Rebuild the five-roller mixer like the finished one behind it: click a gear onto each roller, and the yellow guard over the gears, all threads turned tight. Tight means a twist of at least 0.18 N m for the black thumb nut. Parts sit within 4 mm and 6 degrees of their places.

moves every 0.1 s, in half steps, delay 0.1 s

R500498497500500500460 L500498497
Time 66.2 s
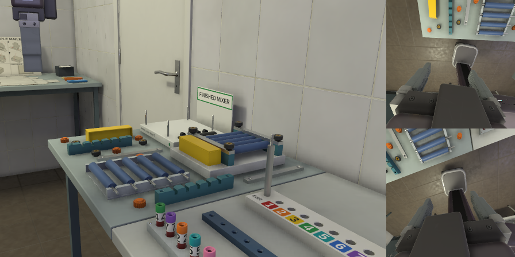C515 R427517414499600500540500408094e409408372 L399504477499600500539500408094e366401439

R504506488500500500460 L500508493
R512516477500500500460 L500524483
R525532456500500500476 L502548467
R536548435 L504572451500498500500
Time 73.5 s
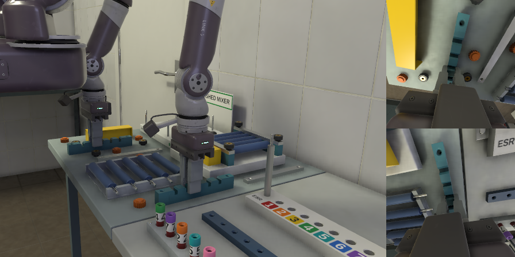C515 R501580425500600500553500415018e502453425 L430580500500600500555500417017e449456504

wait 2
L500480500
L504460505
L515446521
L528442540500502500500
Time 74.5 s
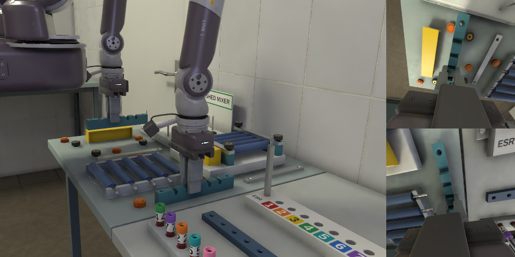C515 R501580425500600500553500415018e502453425 L444563518499600499554500416017e439437516

L572466595
L573464596501502498500
L572464598
L569466595500502500500
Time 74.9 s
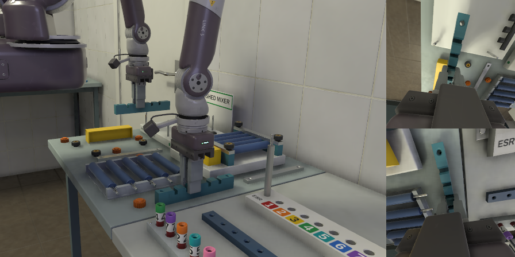C515 R501580425500600500553500415018e502453425 L460556539499600499553500415017e438435524

L565468590
L558474583501502498500
L545494563
L529514541
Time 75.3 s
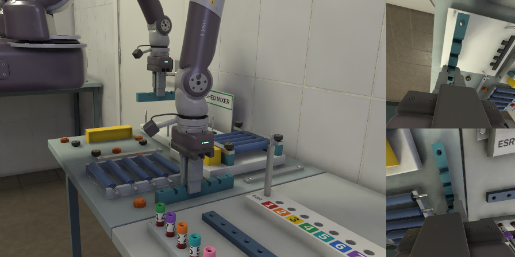C515 R501580426500600500553500415018e502453425 L473551557499600498552499415017e440440531

L515528521
L505532506
L500520500
L498506499
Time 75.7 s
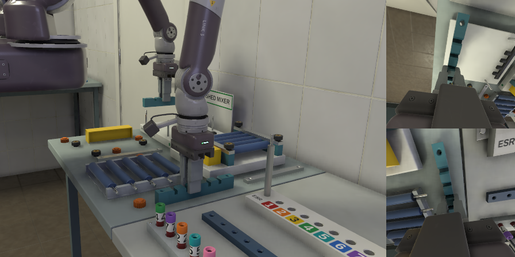C515 R501580426500600500553500415018e502453425 L475557560499600499552499415017e442446533

hold
hold
hold
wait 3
L494500498503500500500
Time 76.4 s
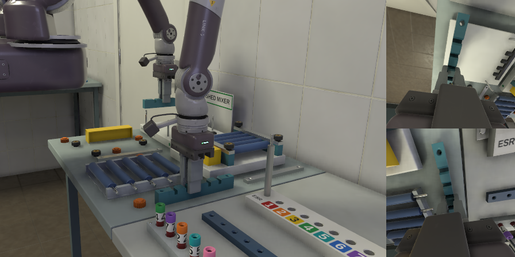C515 R501580426500600500553500415018e502453425 L475557560500600499552499415017e442446533

L493504500
L496508499502500501500
L498510499
L498508499
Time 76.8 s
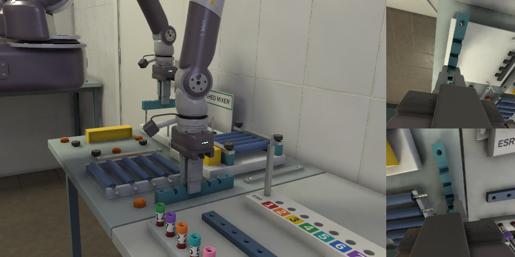C515 R501580425500600500553500415018e502453425 L474559560499600500552501415017e442447533

L498508499
L497510498
L498510499
L498508499
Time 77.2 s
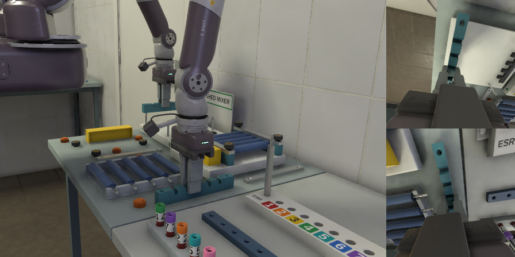C515 R501580426500600500553500415018e502453425 L475562560499600501552501414017e443449533

L498508499
L498510499
L498510499
L497510498
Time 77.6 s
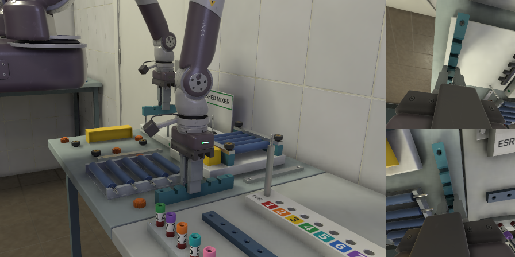C515 R501580426500600500553500415018e502453425 L475564560499600500552501414017e444451534

L498508499
L498508499
L498508499
L497508498
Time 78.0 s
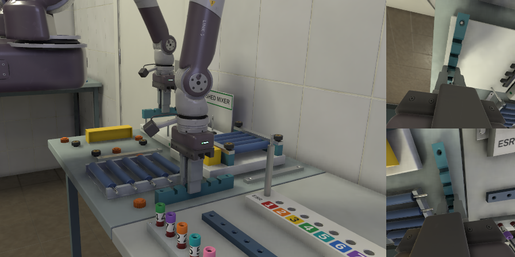C515 R501580426500600500553500415018e502453425 L475567560499600500552501414017e444453535

L497508498
L498510499
L498510499
L498508499
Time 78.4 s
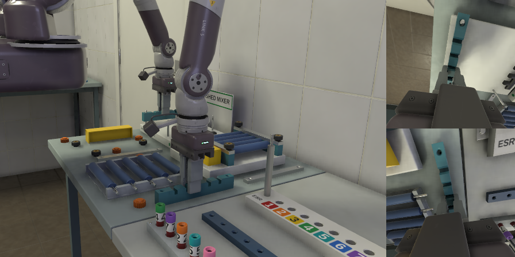C515 R501580426500600500553500415018e502453425 L475569560499600500552501414017e445455535

L498508499
L498508499
L498508499
L497508498
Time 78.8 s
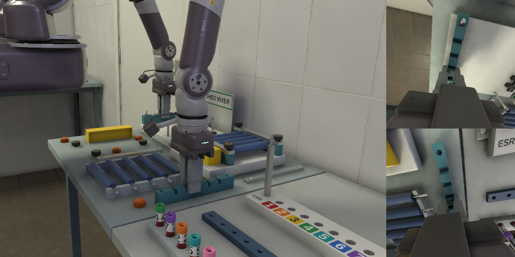C515 R501580425500600500553500415018e502453425 L475571560499600500552501414017e445457535

hold
hold
L498500499500500500514
L498498499
L498496499
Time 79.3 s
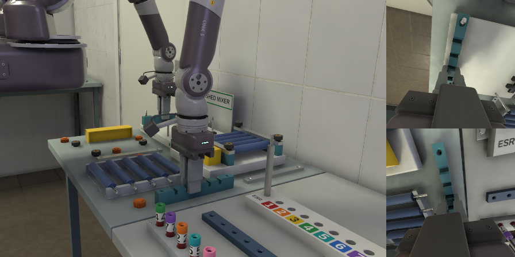C515 R501580425500600500553500415018e502453425 L474572560499600500552501414029e445458535

hold
L498496499
hold
hold
